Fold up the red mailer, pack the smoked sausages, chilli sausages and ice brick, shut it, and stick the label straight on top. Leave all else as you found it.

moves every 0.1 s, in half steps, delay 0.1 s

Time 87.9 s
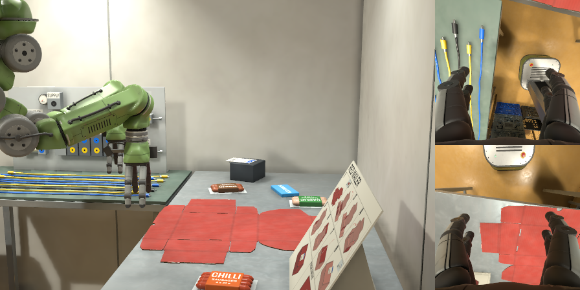C510 R445595599500600500497500600126t518426647i518574647m482574647r482426647e378548565 L411597706500600500502500400126t518574647i518426647m482426647r482574647e355555657

R498498499 L498498499
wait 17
R500500498500498500500 L503498495500500498500t500499500i500501500m500501500r500499500
R509498494500484500500t500506500i500494500m500494500r500506500 L531496476495504487500t500494500i500506500m500506500r500494500
R520496489500470500500t500512500i500489500m500489500r500511500 L560494457490506474500t500488500i500512500m500512500r500488500
R526496488500464500500t500511500i500489500m500489500r500511500 L574488448486508468500t500489500i500512500m500512500r500488500
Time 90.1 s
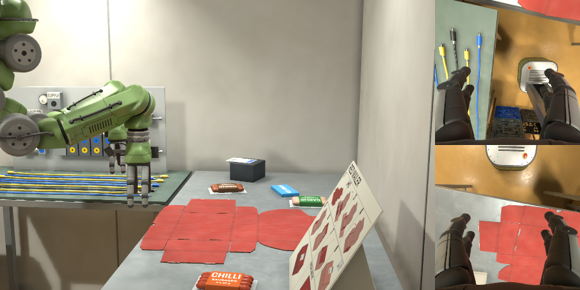C510 R446595599500600500489500599125t518430647i518570647m482570647r482430647e378547565 L416597703506600497500497400124t518570647i518430647m482430647r482570647e355556657

R527496485500462500500t500509499i500489499m500489499r500511499 L575484445486508466500t500491500i500511500m500511500r500489500
R525496486501462498500t500506500i500489500m500489500r500511500 L575480445486508466500t500494500i500511500m500511500r500489500
R524496488501462498500t500505500i500489500m500489500r500511500 L573476446486508466500t500495500i500511500m500511500r500489500
R522494489500462500500t500506500i500488500m500488500r500512500e511492502 L569470445486508466500t500495500i500511500m500511500r500489500e504518499
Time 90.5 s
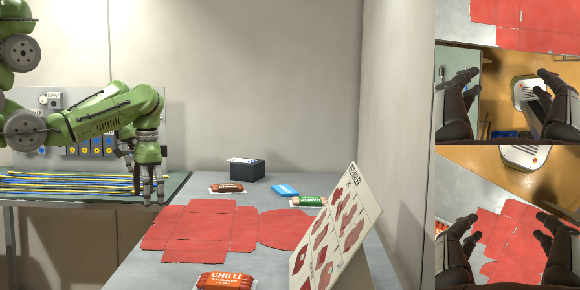C510 R453594596500600500462500592098t518442647i518556647m482556647r482444647e382545566 L433593692529595487493489401097t518558647i518445647m482445647r482555647e356557656

R524494488500462500500t500507500i500489498m500489498r500511498e521482501 L569466445486506466500t500493500i500511498m500511498r500489498
R526496488500464500500t500508500i500489494m500489494r500511494 L567460445485506464500t500492500i500511493m500511493r500489493
R526494488500464498500t500508500i500488488m500488488r500512488 L565456445485506464500t500491500i500512488m500512488r500488488
R523496486500462498500t500508498i500488486m500488486r500512486 L559454445484506467500t500491498i500511486m500511486r500489486
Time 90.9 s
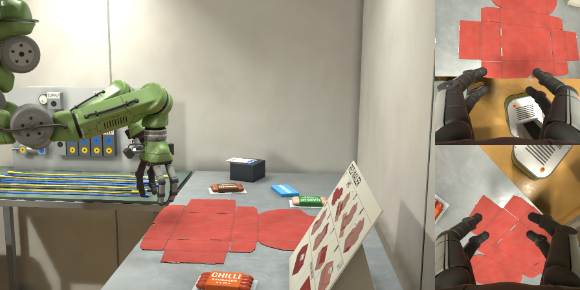C510 R458593594499600500437500578075t518450647i518541643m482541643r482459643e387542566 L449586680550583476484482403074t518550647i518459643m482459643r482541643e357560656

R524494488500462500500t500509494i500496493m500496493r500504493 L557448445484504467500t500491494i500504493m500504493r500496493
R524494488500464500500t500509491i500497495m500497495r500503495 L553446448483502465500t500491491i500503495m500503495r500497495
R524496488500464498500t500510488 L552442449483502465500t500491488
R524496488500462498500t500504494 L548438452484502467500t500496494
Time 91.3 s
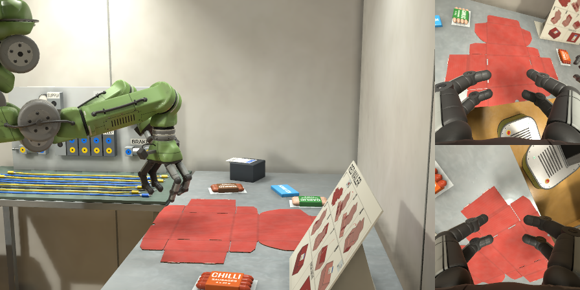C510 R464593592499600500418500557055t518462640i518533632m482533632r482467632e391539566 L462575669568565466477476406054t518538640i518467632m482467632r482533632e357562656

R523496486500462500500t500502496 L543436455484502467500t500498495
R523494486502464500500t500502496 L539434456484500467500t500498497
R524494488501462498500t500503498 L535432459484498467500i500501499m500501499r500499499
R524494488500462498500t500502501i500495498m500495498r500505498e523496501 L532430462482498467500t500498501i500505498m500505498r500495498e500504498
